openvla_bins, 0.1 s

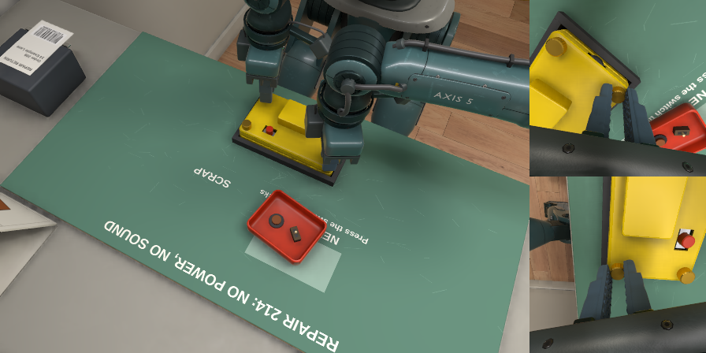R 4 -147 716, 0 48 88, -18 86 -48, 15. L 100 -29 652, 0 48 88, 1 88 -48, 14. Base. Camera 617, 0 -48 -88

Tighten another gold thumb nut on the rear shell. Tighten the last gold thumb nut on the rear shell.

128 128 128 128 107 89 70 128 128 128 128 107 89 67 128 128 128
